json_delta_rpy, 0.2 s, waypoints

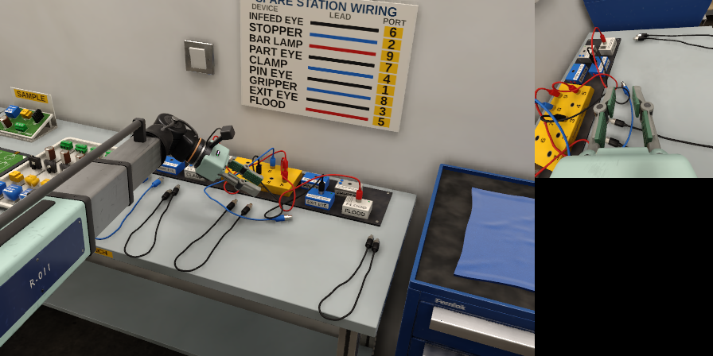R 824 -45 105, 29 -80 -52, -96 -25 -15, 28. Base. Camera -130 -475 753, 79 33 -52, 39 -92 1

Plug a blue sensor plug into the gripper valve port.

{"arm": {"position": {"x": -4.4, "y": -1.3, "z": -30.4}, "rotation": {"roll": -3.9, "pitch": 7.3, "yaw": 4.1}}}
